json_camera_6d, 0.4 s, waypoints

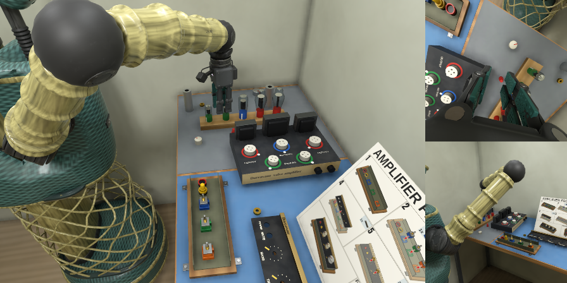R 32 -125 934, 5 77 64, -28 -61 75, 31. Base. Camera 685, -5 -76 -64
{"arm": {"position": [0.032, -0.125, 0.934], "rotation": [-0.960, 0.212, -0.182, -0.275, -0.606, 0.746], "gripper": 0.031}, "base": [0.000, 0.000, 0.000]}

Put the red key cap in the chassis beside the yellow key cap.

{"arm": {"position": [0.065, -0.128, 0.992], "rotation": [-0.994, 0.101, -0.034, -0.091, -0.639, 0.764], "gripper": 0.031}, "base": [0.000, 0.000, 0.000]}
